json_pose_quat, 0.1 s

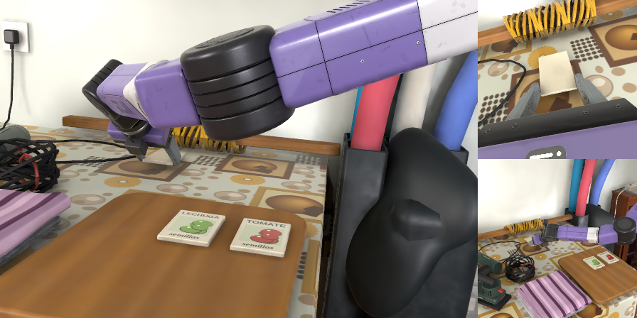R 899 -316 28, -1 -79 -62, -100 1 0, 69. Camera 550 602 289, 18 -95 -26, -98 -20 6
{"arm": {"position": [0.899, -0.316, 0.028], "rotation": [0.312, 0.633, -0.638, 0.308], "gripper": 0.069}}

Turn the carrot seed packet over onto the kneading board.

{"arm": {"position": [0.900, -0.316, 0.055], "gripper": 0.066}}
